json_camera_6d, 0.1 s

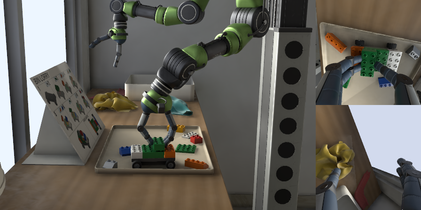R -254 -238 1987, -59 78 23, -77 -62 14, 126, tips 0 -75 146, 12 74 147, -12 74 147. L 1 105 1247, 4 98 22, -100 5 -8, 25, tips 0 21 144, 12 -21 146, -12 -21 146. Base. Camera 453, 1 -98 -22
{"right": {"position": [-0.254, -0.238, 1.987], "rotation": [-0.251, 0.097, -0.963, -0.769, -0.624, 0.137], "gripper": 0.126, "thumb": [0.000, -0.075, 0.146], "index": [0.012, 0.074, 0.147], "middle": [-0.012, 0.074, 0.147]}, "left": {"position": [0.001, 0.105, 1.247], "rotation": [0.089, 0.213, -0.973, -0.995, 0.054, -0.079], "gripper": 0.025, "thumb": [0.000, 0.021, 0.144], "index": [0.012, -0.021, 0.146], "middle": [-0.012, -0.021, 0.146]}, "base": [0.000, 0.000, 0.000]}

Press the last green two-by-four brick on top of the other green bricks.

{"right": {"position": [-0.254, -0.238, 1.987], "rotation": [-0.251, 0.098, -0.963, -0.769, -0.624, 0.137], "gripper": 0.126, "thumb": [0.000, -0.075, 0.146], "index": [0.012, 0.074, 0.147], "middle": [-0.012, 0.074, 0.147]}, "left": {"position": [0.001, 0.108, 1.248], "rotation": [0.089, 0.215, -0.973, -0.995, 0.057, -0.078], "gripper": 0.010, "thumb": [0.000, -0.008, 0.132], "index": [0.012, 0.007, 0.134], "middle": [-0.012, 0.006, 0.134]}, "base": [0.000, 0.000, 0.000]}
